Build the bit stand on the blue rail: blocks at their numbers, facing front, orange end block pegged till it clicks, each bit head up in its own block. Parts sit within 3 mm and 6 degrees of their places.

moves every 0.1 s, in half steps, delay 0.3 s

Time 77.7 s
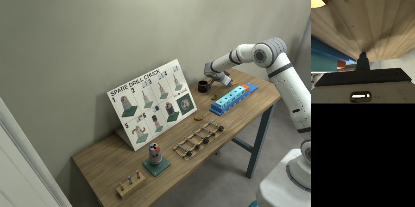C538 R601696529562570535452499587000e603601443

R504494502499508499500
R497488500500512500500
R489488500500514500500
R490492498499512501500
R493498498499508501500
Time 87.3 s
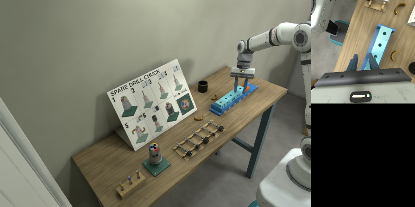C538 R595679479496595469406507534032e624577418

R409510407538438497500
R408512408538438500500
R405512408538438506500
R403512410536438510500
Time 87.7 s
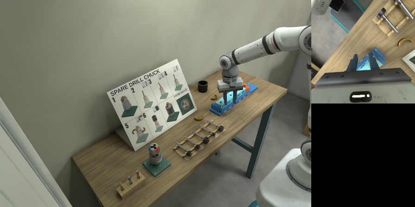C538 R579680462511599494401511499032e620572403

R406516413535440511500
R420516424528450512500
R441514445518464511500
R466510469510478507500
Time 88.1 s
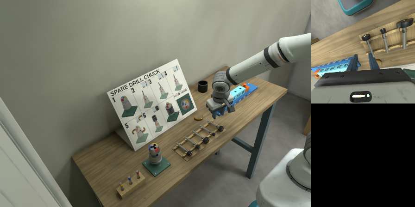C538 R560683444505597525410515459032e620569389

hold
hold
R501500501
hold
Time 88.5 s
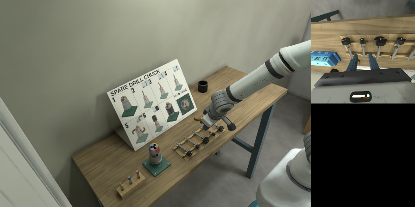C538 R547686432489592539423517438032e619569385

R501504501500500500496
R503512503
R504526504
R507538505
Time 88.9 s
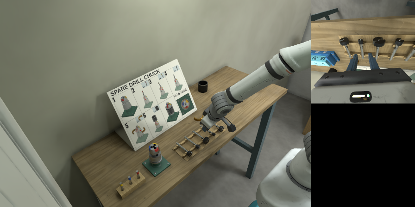C538 R547686431488591539424517437032e618569385

R507538505
R506528503
R501516501500500500472
R500508500
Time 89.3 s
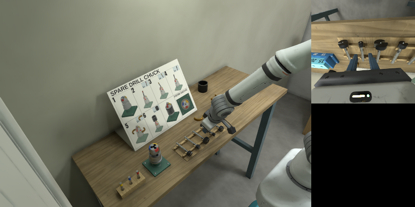C538 R548691432488591539424517437031e616570386

hold
R500500500
hold
hold
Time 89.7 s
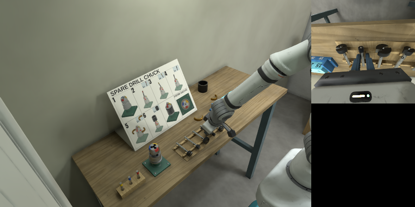C538 R549695432489591539424517437011e613571388

R500486500500502500500
R503470503499504499500
R511450509492518494500
R522440518483534491500
R530446524471552489500
